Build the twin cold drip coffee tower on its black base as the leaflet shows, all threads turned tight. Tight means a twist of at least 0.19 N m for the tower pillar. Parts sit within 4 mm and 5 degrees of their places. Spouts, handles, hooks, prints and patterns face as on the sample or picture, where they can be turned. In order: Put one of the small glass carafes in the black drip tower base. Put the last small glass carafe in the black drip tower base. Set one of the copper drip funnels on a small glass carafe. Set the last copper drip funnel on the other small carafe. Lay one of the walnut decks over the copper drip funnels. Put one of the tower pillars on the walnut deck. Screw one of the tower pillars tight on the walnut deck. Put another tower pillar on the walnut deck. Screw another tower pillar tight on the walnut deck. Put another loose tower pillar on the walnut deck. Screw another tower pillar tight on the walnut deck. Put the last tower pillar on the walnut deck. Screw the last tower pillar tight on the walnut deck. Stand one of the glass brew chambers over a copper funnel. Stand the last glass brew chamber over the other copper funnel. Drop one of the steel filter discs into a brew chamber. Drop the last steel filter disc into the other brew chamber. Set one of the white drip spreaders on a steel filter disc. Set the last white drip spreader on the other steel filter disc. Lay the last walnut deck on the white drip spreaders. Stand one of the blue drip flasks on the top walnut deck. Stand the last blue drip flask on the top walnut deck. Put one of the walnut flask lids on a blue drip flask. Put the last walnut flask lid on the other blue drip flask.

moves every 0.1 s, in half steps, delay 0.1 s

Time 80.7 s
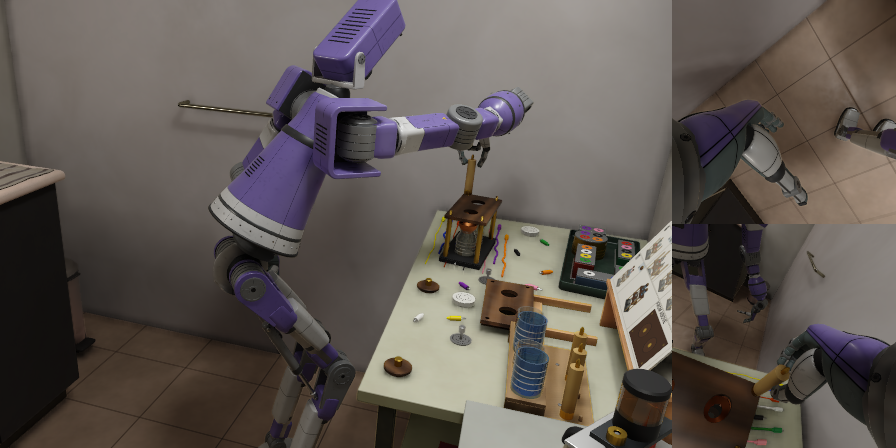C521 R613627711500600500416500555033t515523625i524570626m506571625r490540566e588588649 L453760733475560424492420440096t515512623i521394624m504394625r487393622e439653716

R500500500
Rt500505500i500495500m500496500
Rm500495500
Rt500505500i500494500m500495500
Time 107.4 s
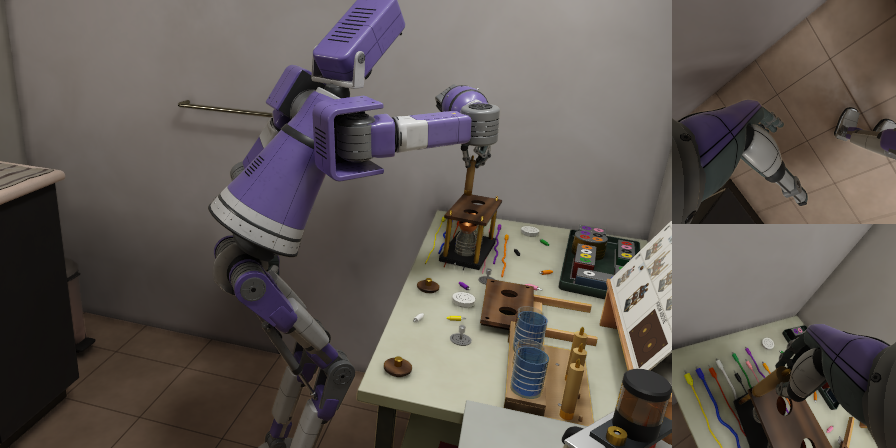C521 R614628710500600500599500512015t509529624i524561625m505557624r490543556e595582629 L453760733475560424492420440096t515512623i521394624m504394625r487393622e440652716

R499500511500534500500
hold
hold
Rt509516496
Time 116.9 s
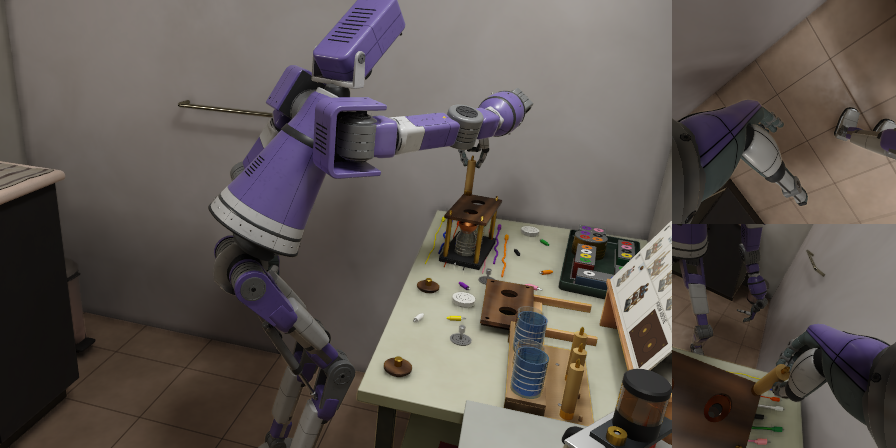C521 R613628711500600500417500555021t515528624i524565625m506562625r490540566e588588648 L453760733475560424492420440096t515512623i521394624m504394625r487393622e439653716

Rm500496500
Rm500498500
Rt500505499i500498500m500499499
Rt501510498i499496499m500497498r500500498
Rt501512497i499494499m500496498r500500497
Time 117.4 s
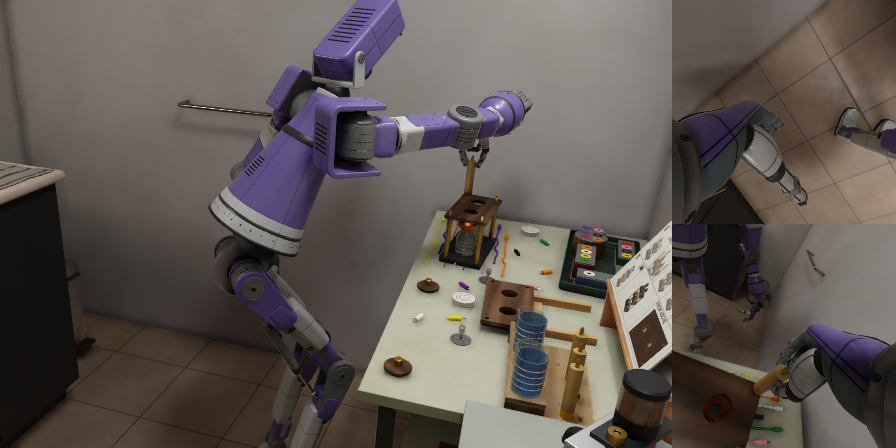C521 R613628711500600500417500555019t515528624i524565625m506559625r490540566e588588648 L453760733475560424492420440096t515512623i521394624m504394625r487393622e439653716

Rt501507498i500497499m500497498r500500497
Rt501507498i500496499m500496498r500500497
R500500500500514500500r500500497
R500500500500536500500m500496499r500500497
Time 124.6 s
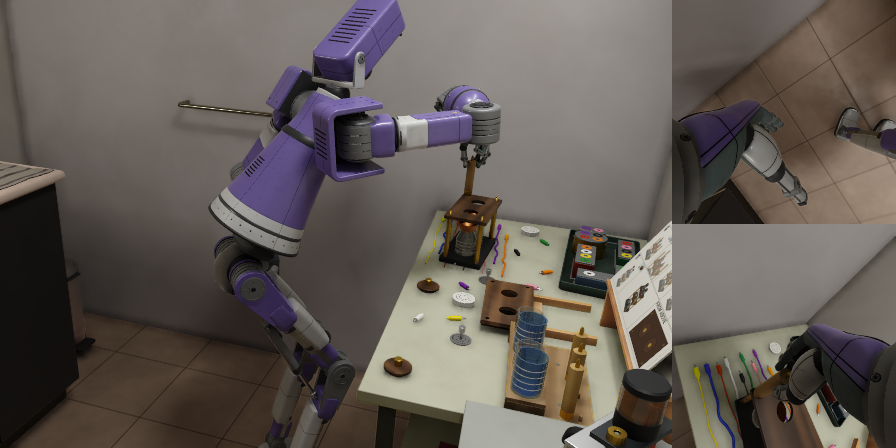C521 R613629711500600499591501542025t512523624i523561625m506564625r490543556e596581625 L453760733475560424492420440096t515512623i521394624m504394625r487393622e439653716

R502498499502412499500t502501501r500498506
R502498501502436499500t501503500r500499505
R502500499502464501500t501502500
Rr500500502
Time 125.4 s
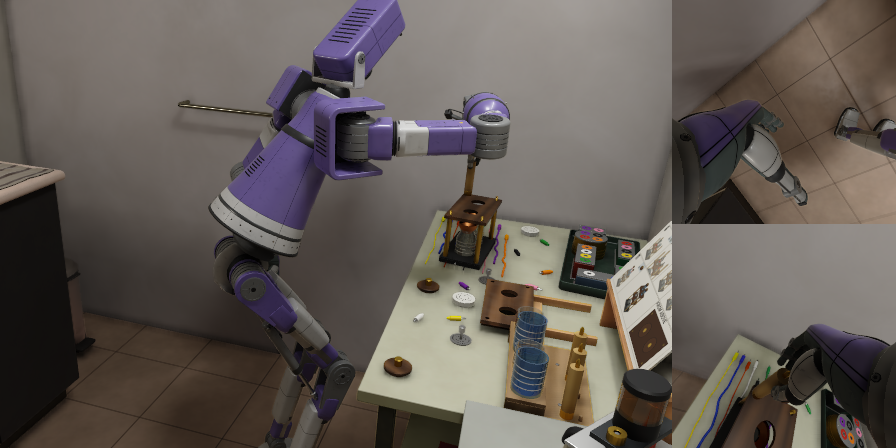C521 R613628711500600500542500591034t514523624i523571625m506571625r490540566e598585614 L453760733475560424492420440096t515512623i521394624m504394625r487393622e439653716

Ri500495500
Rt500499500i500495500m500496500
Ri500495500m500496500
Ri500495500m500496500
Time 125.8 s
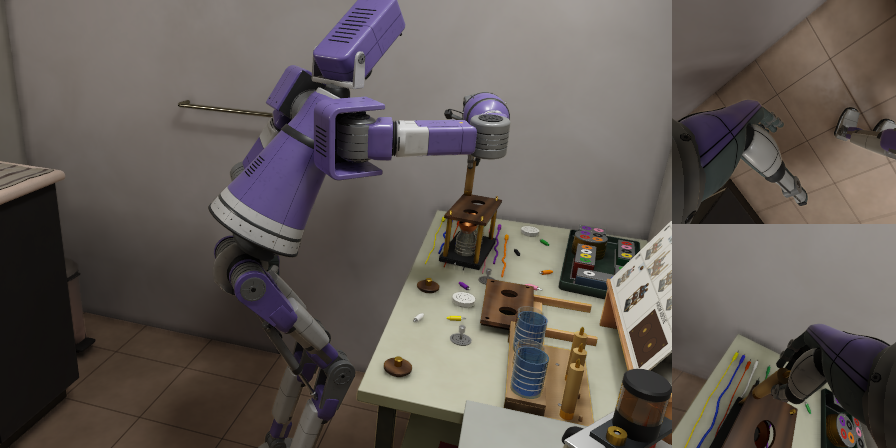C521 R613628711500600500543500591027t515524624i523565625m506567625r490540566e598585614 L453760733475560424492420440096t515512623i521394624m504394625r487393622e439653716

Ri500495500m500496500
Ri500495500m500496500
Ri500495500m500496500
Ri500498500m500496500
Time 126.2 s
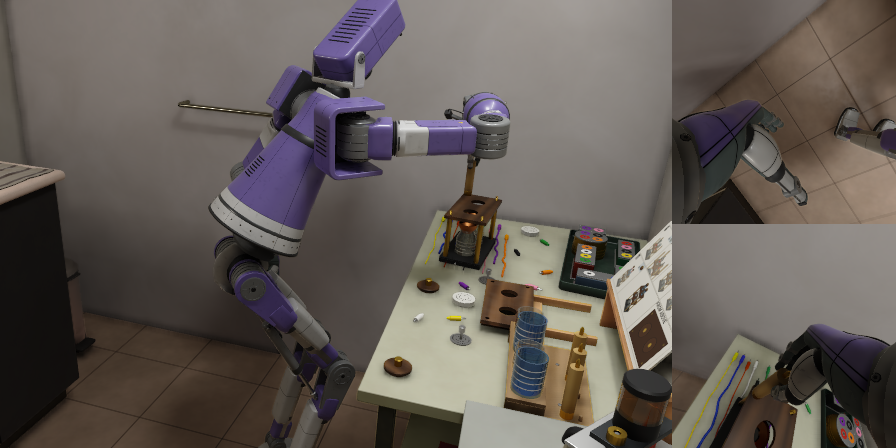C521 R613628711500600500543500590023t515522624i524559626m506561625r490540566e598585614 L453760733475560424492420440096t515512623i521394624m504394625r487393622e439653716

Ri500500499m500496500
Rm500496500
Rt500503500i500497499m501500500
Rt501508499i499494499m500498499r500500499
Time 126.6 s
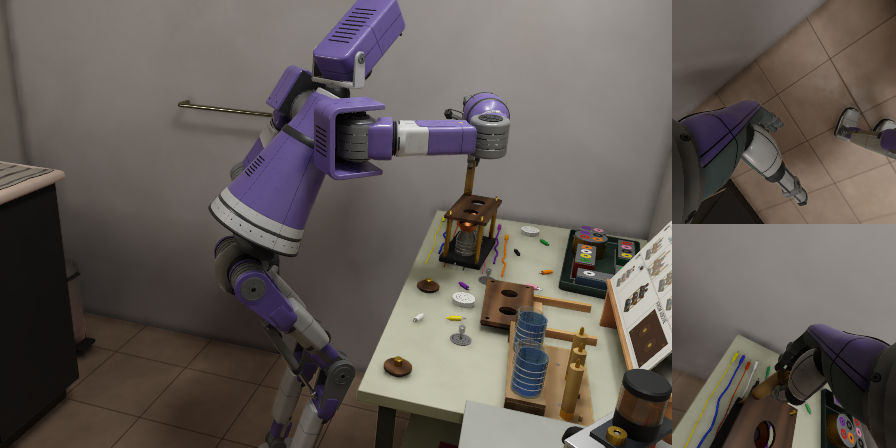C521 R613628711500600500543500590021t515522624i524559625m506558626r490540566e598585614 L453760733475560424492420440096t515512623i521394624m504394625r487393622e439653716

Rt501512498i499493499m500496498r500500497
Rt501509498
R500500500500504500500r500500497
R500502500500522500500r500500497
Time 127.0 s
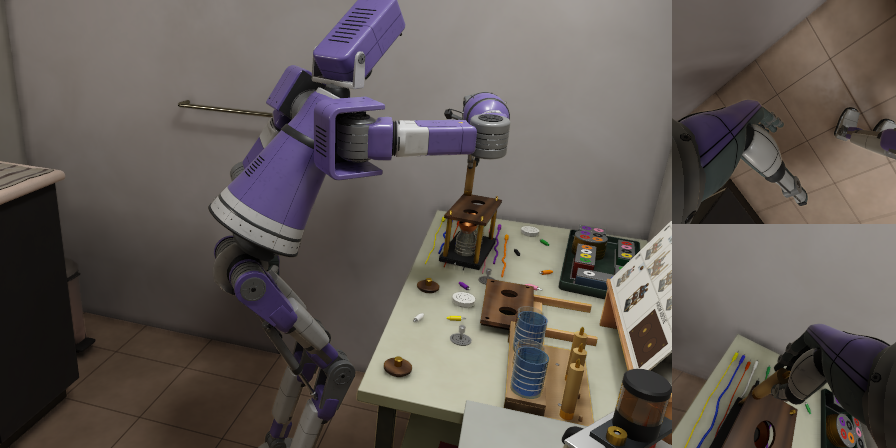C521 R613628711500600500543500590018t515524624i524557626m506558625r490540563e598585614 L453760733475560424492420440096t515512623i521394624m504394625r487393622e439653716

R500502500500542500500
R500500500500560500500r500500497e497478526
R500500500498572501500t503510499m500496498
R500500500500580500500t505511498i498494497m500495497r500501497
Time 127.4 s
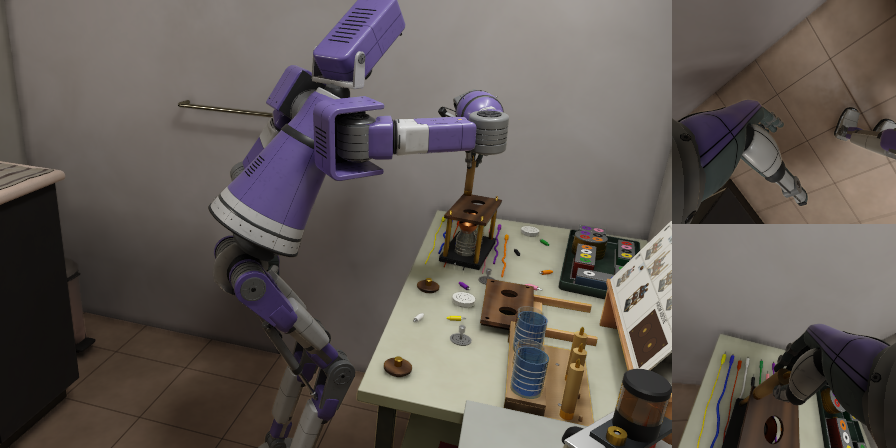C521 R614629711500600500570500572018t512524624i524557626m506558625r490540560e597583616 L453760733475560424492420440096t515512623i521394624m504394625r487393622e439653716

R500500500500578500500t505510498
R500500500500580500500t505508498i499496498r500501498
R499500498500576500500t503509498m499492497r500501499e483486567
R499500498500568500500t502510498r500501499
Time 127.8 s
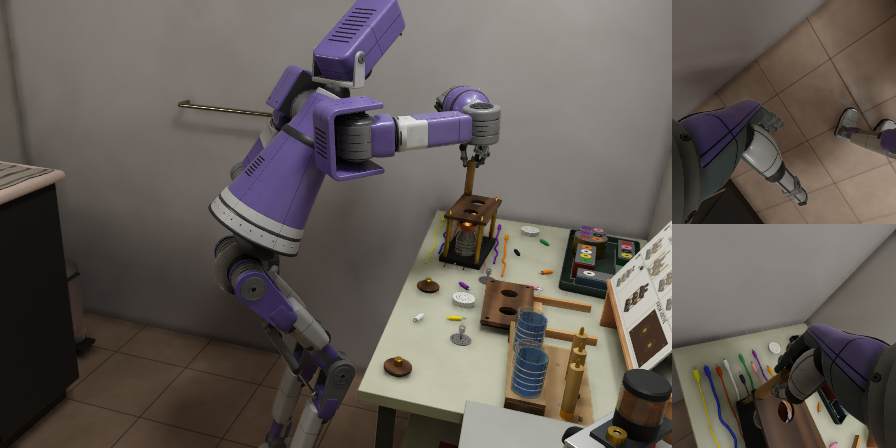C521 R614629712500600501597500524016t516526624i524555624m507560625r490541557e595581628 L453760733475560424492420440096t515512623i521394624m504394625r487393622e439653716

R499500496498556501500t500510498i499497499m499490496r500501499
R497500497498534501500m499489495r500501499
Rt499508498m499489495
Rm499491496
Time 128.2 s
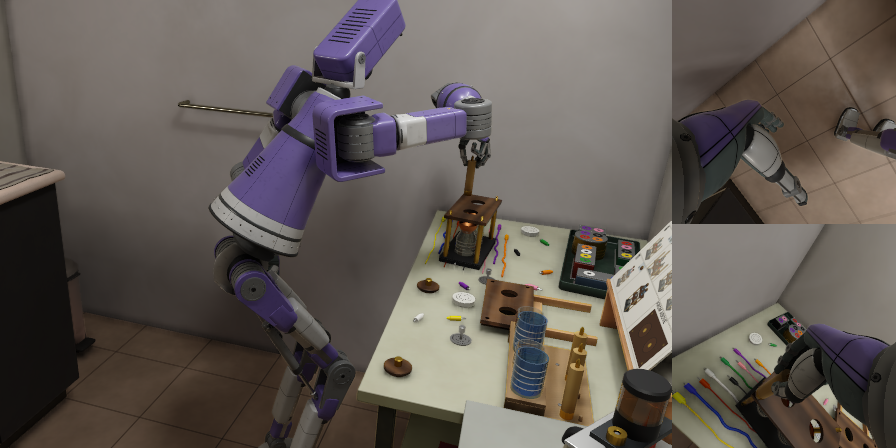C521 R614629712500600500600500491015t516528624i523554624m507561626r490543556e592580638 L453760733475559424492420440096t515512623i521394624m504394625r487393622e439653716

Rm499490496
Rt500506499m499492497
R499500496500496500500t500502500i500499500m500497499
R499500496500488500500t500499500i500501500m500500499
R498502494499472502500t500499500i500501500m500501500
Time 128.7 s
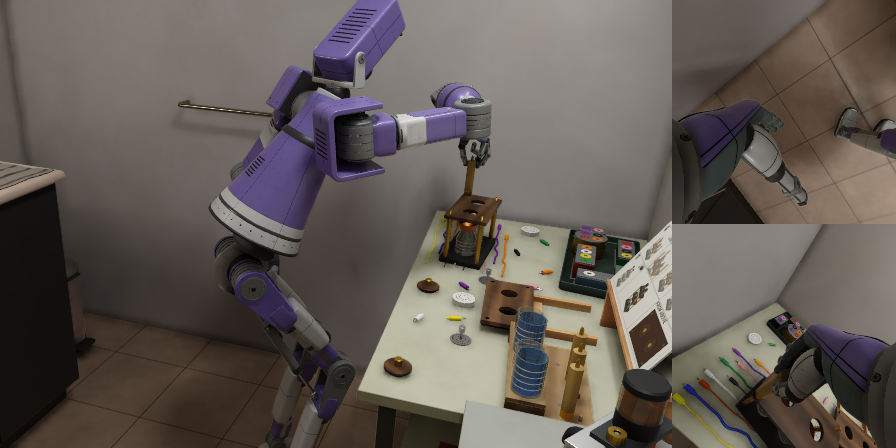C521 R614628712501600500600499491015t516528624i524554624m507562626r490543556e592580638 L453760733475559424492420440096t515512623i521394624m504394625r487393622e439653716

R499502496499454502500t500498500i500502500m500501500
R501500496501440502500t500497500i500502500m500502500
R501500498500430500500t499494500i500507500m500507500r500499502e516500438
R501500498500432500500t499493500i501513500m500508499r500499505
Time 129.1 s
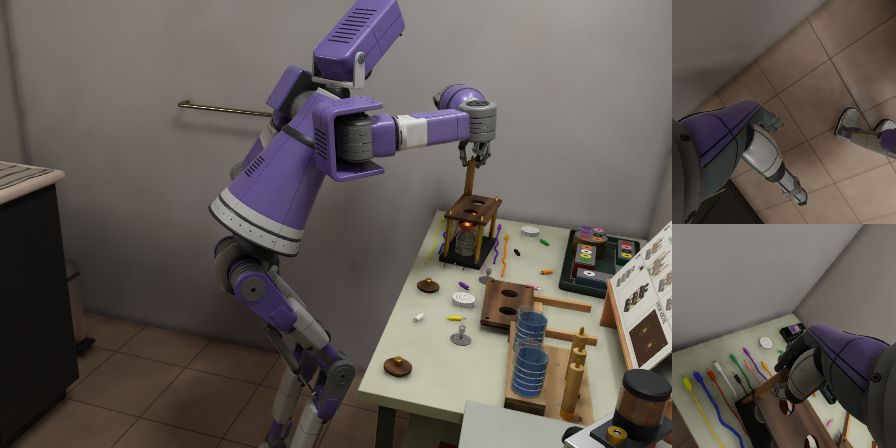C521 R613629711500600500598500519021t516525624i524557625m507564626r490543556e595581631 L453760733475559424492420440096t515512623i521394624m504394625r487393622e439653716

R500500500502444501500i499514500m499505499r500497506
R500502500502466501500t499499500i499508500r500498506
Rt499502500i499502500r500499505
R500498500500496500500t500504500
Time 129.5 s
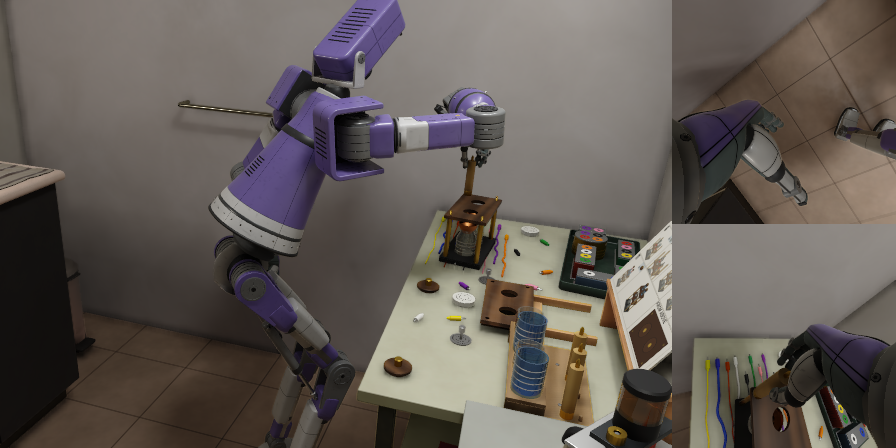C521 R614629711500600500584500554037t515519624i524571625m506571625r490540562e597582621 L453760733475560424492420440096t515512623i521394624m504394625r487393622e439653716

Rr500500502
R500500500
Rt500501500i500499500m500497500r500500501
Rt500504500i500496500m500495500
Rm500495500
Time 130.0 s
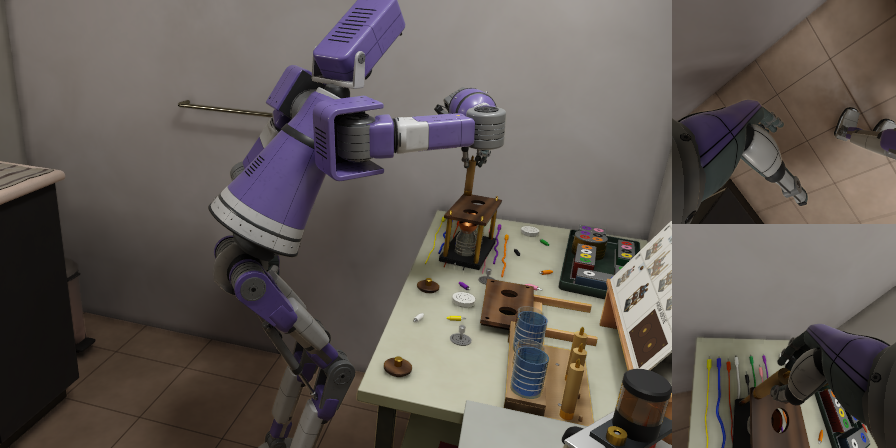C521 R614629711500600500583500556033t515523624i523571625m506570625r490540566e597582621 L453760733475560424492420440096t515512623i521394624m504394625r487393622e439653716

Rt500499500i500497500m500495500
Ri500497500m500495500
Rt500498500i500497500m500495500
Ri500497500m500495500
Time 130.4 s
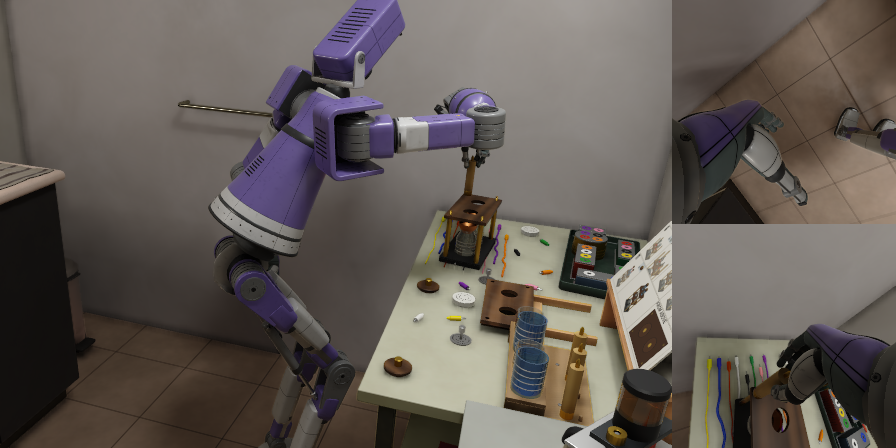C521 R614629711500600500583500556027t515523624i523566625m506564625r490540566e597582621 L453760733475560424492420440096t515512623i521394624m504394625r487393622e439653716

Ri500496500m500495500
Rm500495500
Ri500496500m500500499
Ri500496500
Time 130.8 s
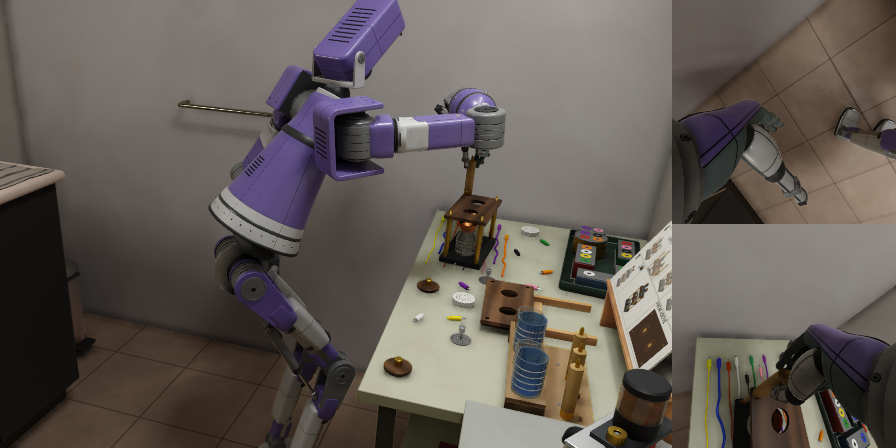C521 R614629711500600500583500556023t515522624i523562625m506559626r490540566e597582621 L453760733475560424492420440096t515512623i521394624m504394625r487393622e439653716

Ri500496500
Ri500496500
Rt500506499i500499499m500498499
Rt501518496i499493497m500492497r500500498
Rt502528492i498489495m499488495r500500497
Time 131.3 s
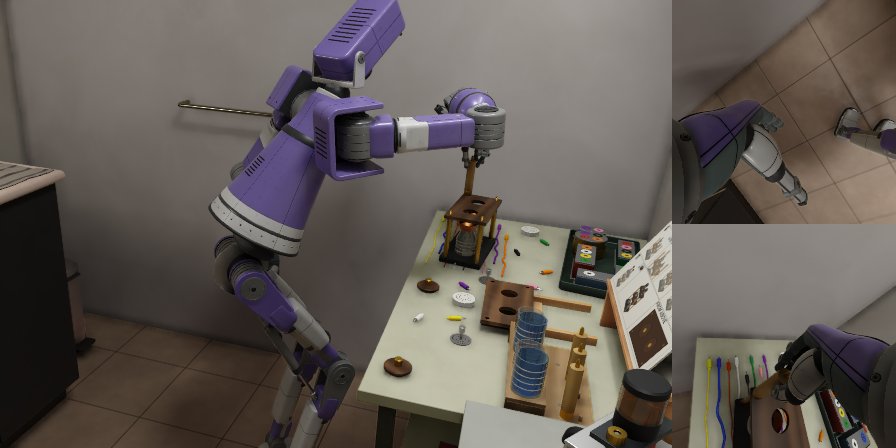C521 R614629711500600500583500556020t515524624i524558625m506560625r490540566e597582621 L453760733475560424492420440096t515512623i521394624m504394625r487393622e439653716

Rt502521495i498491497m499490496r500500497
Rt502521494i498490496m499489495r500500497
R502500499500504500500r500500497
R500500500500522500500r500500497
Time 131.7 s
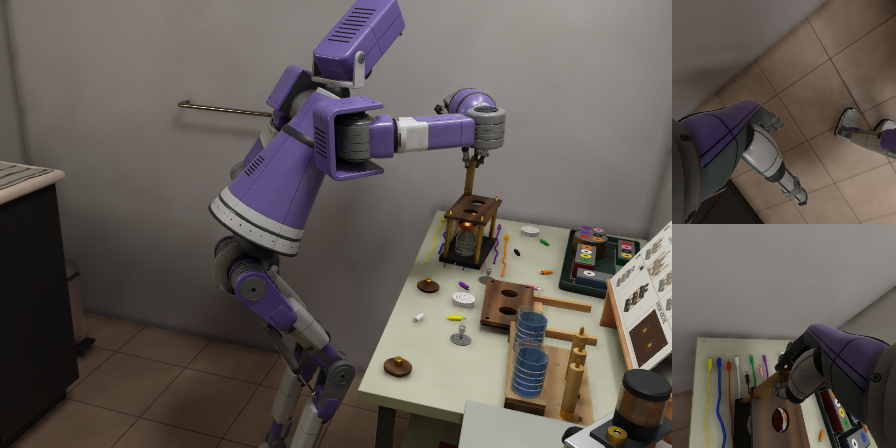C521 R613629711500600500583500556017t515526624i524558625m506559625r490540562e597582621 L453760733475560424492420440096t515512623i521394624m504394625r487393622e439653716

R500500500500544500500r500500497
R500500500500564500500e488488555
R500500500500574500500t505522493r500501497
R500500500500570500500t507525492i497489496m500486494
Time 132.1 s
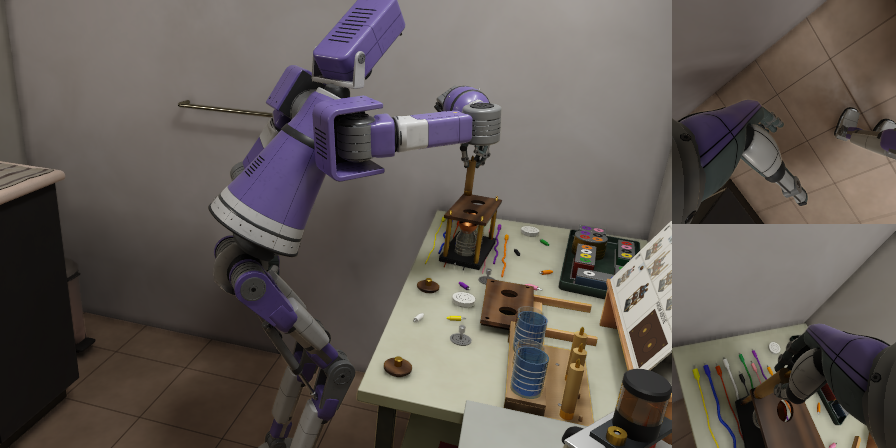C521 R613629711500600500597500525016t511527624i524556624m506559625r490540559e595581627 L453760733475560424492420440096t515512623i521394624m504394625r487393622e439653716

R500500500500558500500t509528491i497488496m499485493
R498500499500534500500t510529490m499483492r500501499
Ri497488495
R498500501t509528489i497487494r500502499
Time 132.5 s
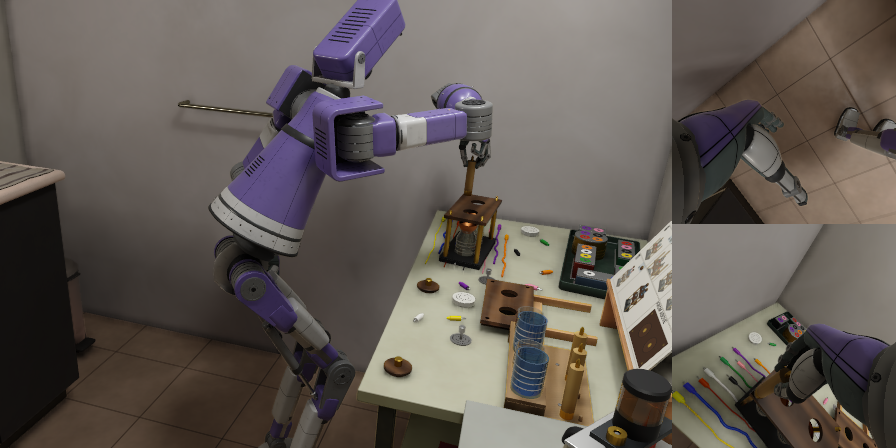C521 R614629711500600501600500491016t512528624i524557625m506560625r490542556e593581637 L453760733475560424492420440096t515512623i521394624m504394625r487393622e439653716

hold
Rt507521494i498490496m498487494
Rt502508499i499496499m499495498r500499500
Rt500499500i500501500m501500500
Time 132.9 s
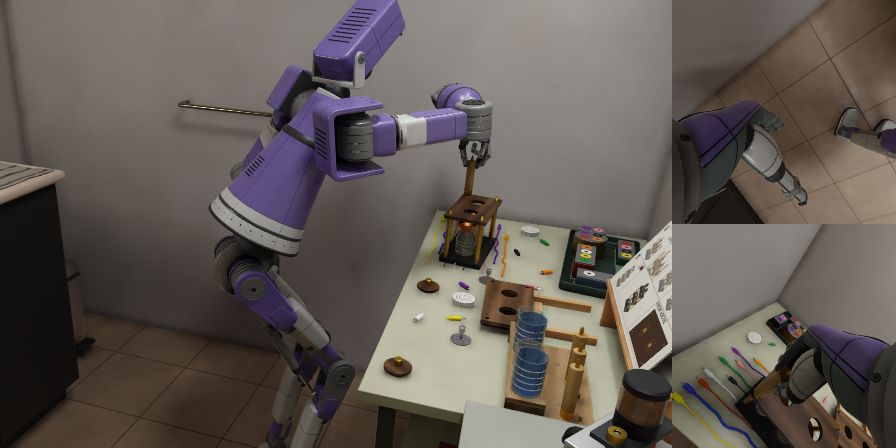C521 R614629711500600500600500491016t512527624i523557625m506560625r490543556e592581637 L453760733475560424492420440096t515512623i521394624m504394625r487393622e439653716

Rt500499500i500501500m501501500
Rt500498500i500502500m501502500
Rt500498500i500502500
Rt501495500i500507500m500506499r500499502
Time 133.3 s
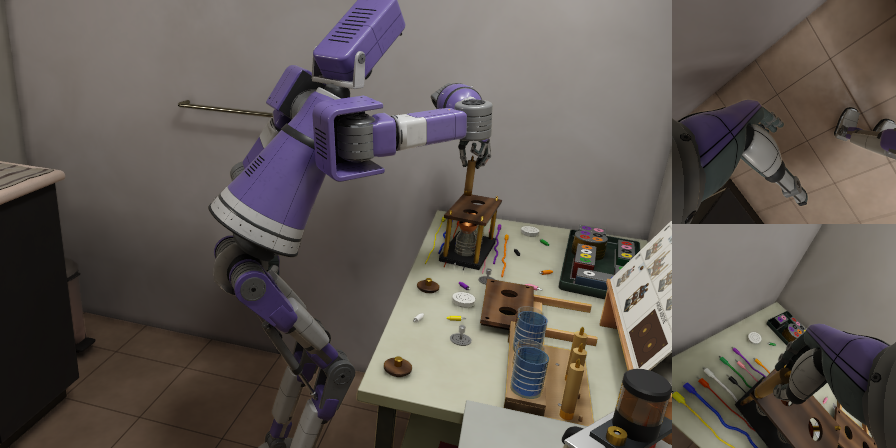C521 R613629711500600501600500491022t512525624i524560625m507563626r490542556e592581637 L453760733475560424492420440096t515512623i521394624m504394625r487393622e439653716

R500500500t502491500i500514500m500513499r500499505
Rt502487500i500518500m499518499r500498506
Rt502490500i500515500r500499506
Rt501495500m499506500r500500505
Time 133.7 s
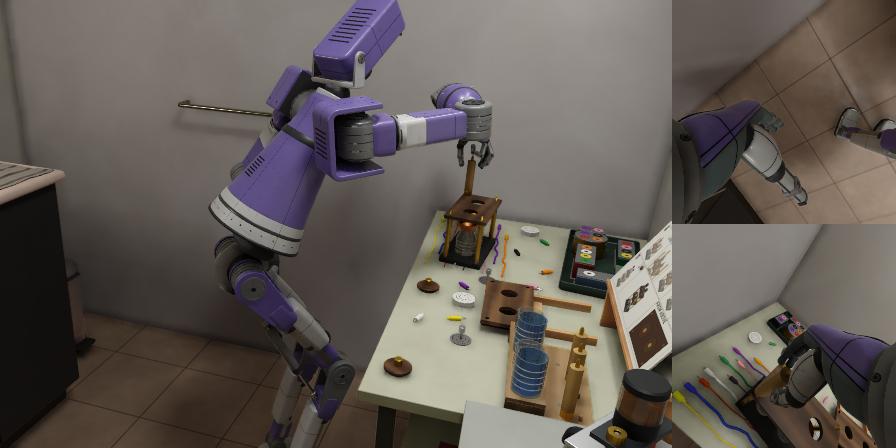C521 R613629711500600501600500491048t514514624i524576625m507579625r490540561e592581637 L453760733475560424492420440096t515512623i521394624m504394625r487393622e439653716

Rt501499500
Rr500500502
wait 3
R500496500
R500488500
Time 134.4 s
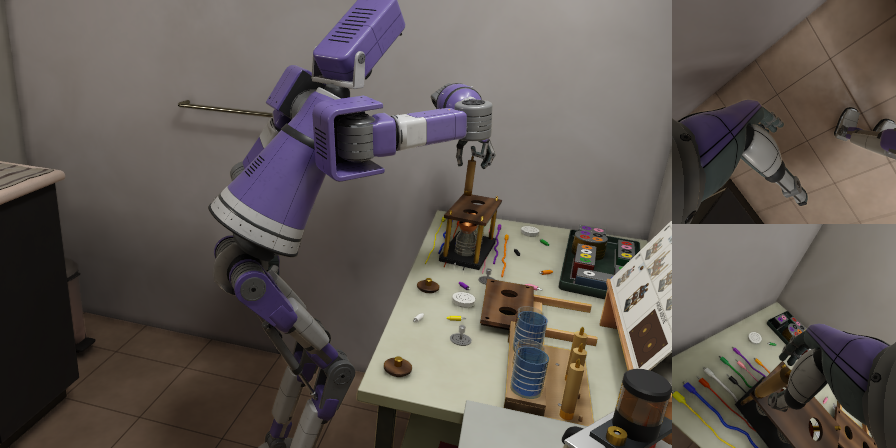C521 R613629711500600501600500491055t515511624i524581625m506582625r490540566e592581637 L453760733475560424492420440096t515512623i521394624m504394625r487393622e439653716

R500476500
R500458500e495470505
R500444494
R504458460500502500500
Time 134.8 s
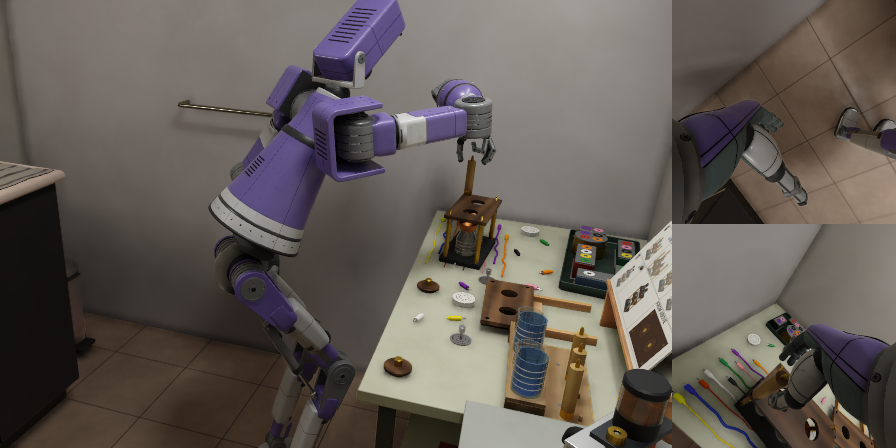C521 R613625711500600501600500491055t515511624i524581625m506582625r490540566e592578637 L453760733475560424492420440096t515512623i521394624m504394625r487393622e439653716

R508488421498504501500
R513508395500506500500
R512514391500506500500e520508397
R512518389500506500500e513504393
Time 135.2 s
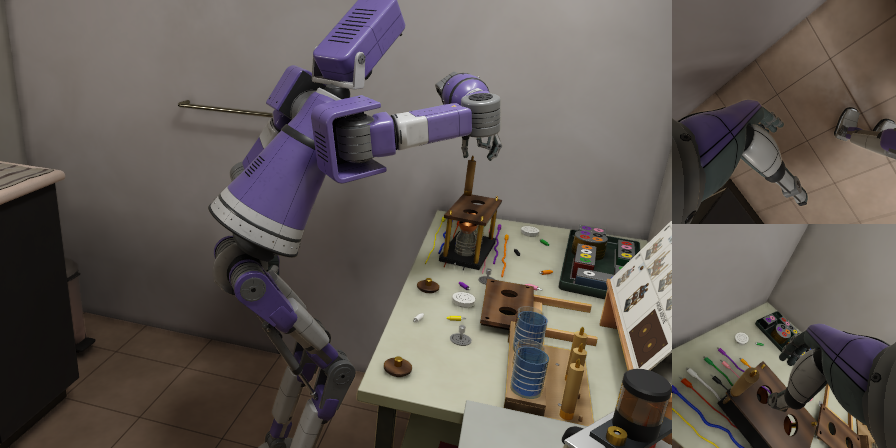C521 R615619697500600500599500489055t515511624i524581625m506582625r490540566e595576625 L453760733475559424492420440096t515512623i521394624m504394625r487393622e439653716

R512518389498506501500
R512518389499506502500
R511518387499506502500
R512518389498506501500e483510397
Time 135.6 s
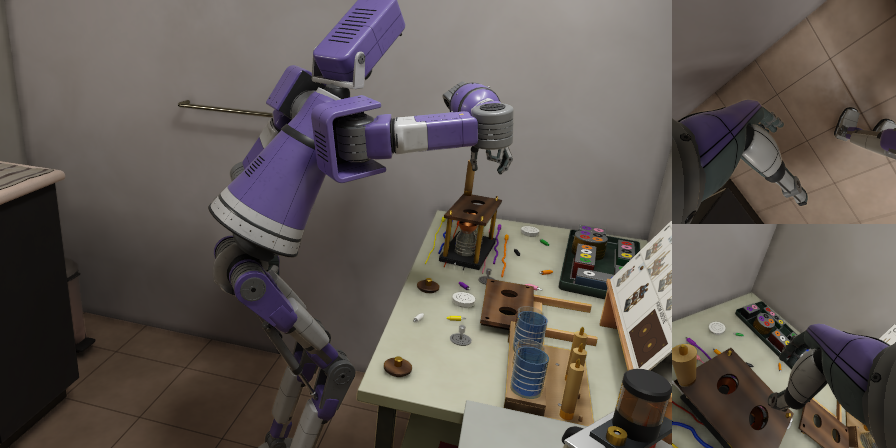C521 R617623674500600501599500484055t515511624i524581625m506582625r490540566e597578602 L453760733475559424492420440096t515512623i521394624m504394625r487393622e439653716

R512518389
R512518391500506500500
R510518392
R512516389500506500500
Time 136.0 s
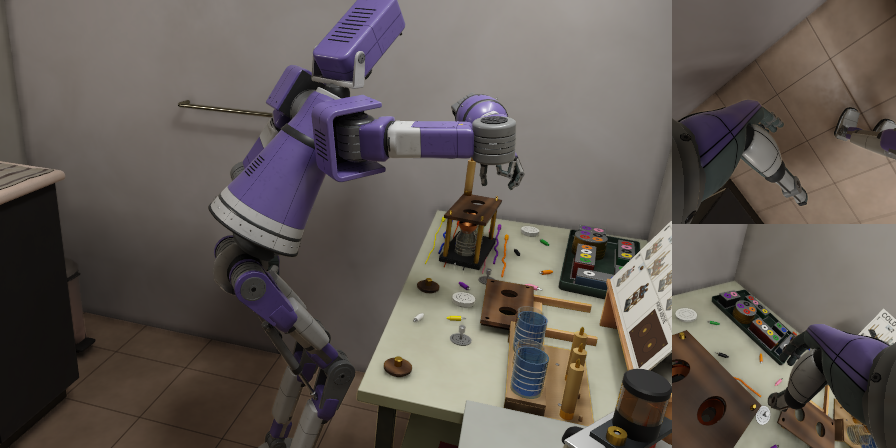C521 R619627652500600500598500481055t515511624i524581625m506582625r490540566e592581580 L453760733475559424492420440096t515512623i521394624m504394625r487393622e440652716

R511518387498506501500
R512518389498506501500
R511518387500506500500
R512518389500506500500
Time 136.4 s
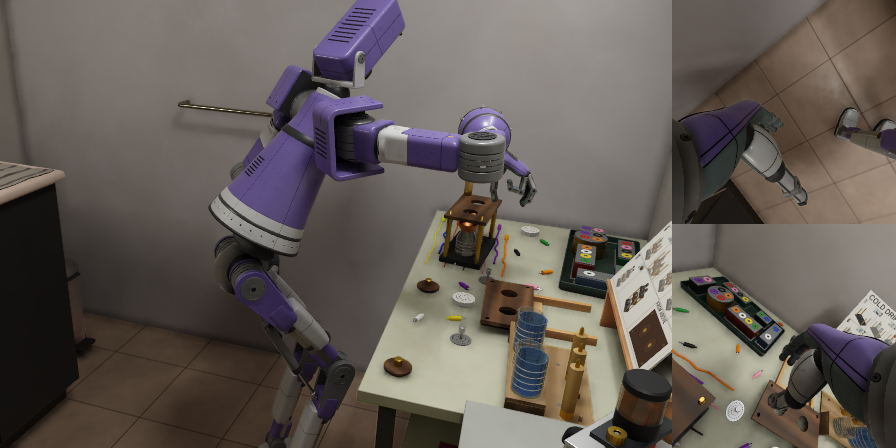C521 R622630629500600500597500477055t515511624i524581625m506582625r490540566e580585560 L453760733475560424492420440096t515512623i521394624m504394625r487393622e439652716

R512518391500506500500
R512518389498506501500
R512516391500506500500
R512516389500506500500
